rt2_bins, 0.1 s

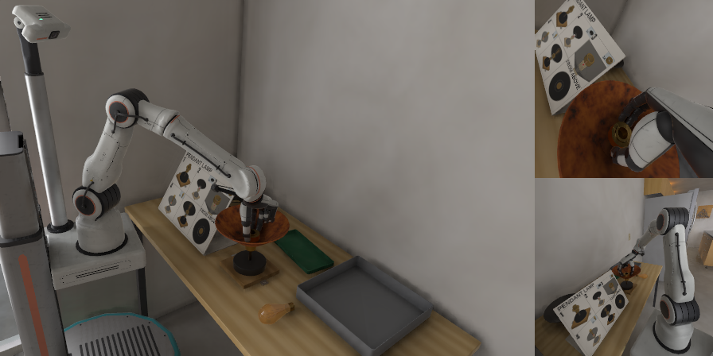R 516 -258 163, -1 0 -100, 74 67 -1, 57, tips 20 27 176, 34 106 178, 8 105 178, -14 61 80, -31 59 72. Camera -58 -1252 905, 48 77 -42, 86 -50 8

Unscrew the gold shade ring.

0 128 129 128 128 127 97 128 128 128 128 128 128 128 128 128 127 128 126 134 127 130 130
